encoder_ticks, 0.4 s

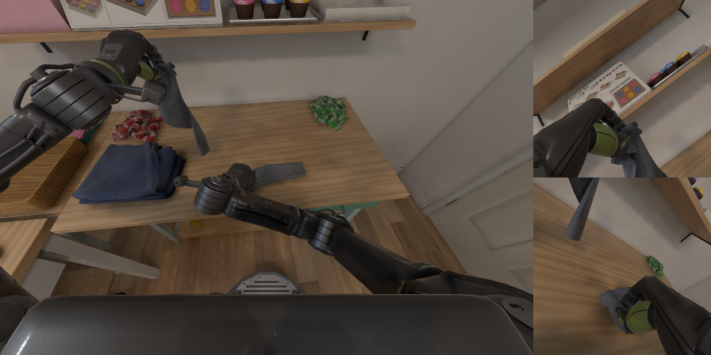R joints 38 -8 -69 100 -17 -115 75, 417 88 925, 18 -5 -98, 94 -28 19, 0, tips 18 47 121, 16 62 126, 3 56 126, -13 51 122, -28 53 109. L joints 66 66 -50 127 19 -58 64, 554 256 1226, 77 -4 -64, -64 4 -77, 0, tips 18 -44 122, 17 -60 127, 3 -54 125, -13 -48 122, -27 -50 109. Torso joints 461. Base. Head 0 54. Camera 95 3 1419, 58 0 -81, 0 -100 0
2480,1953,1266,3184,1857,741,2905,0,18,47,121,16,62,126,3,56,126,-13,51,122,-28,53,109,2797,2804,1479,3495,2269,1387,2779,0,18,-44,122,17,-60,127,3,-54,125,-13,-48,122,-27,-50,109,461,0,0,2048,2047,2667

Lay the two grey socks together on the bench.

2505,1948,1209,3133,1875,745,2989,0,19,69,109,19,39,117,4,45,120,-13,52,122,-28,53,109,2797,2803,1479,3495,2269,1386,2779,0,19,-69,109,20,-36,117,4,-45,120,-13,-48,122,-27,-50,109,461,0,0,2048,2049,2666
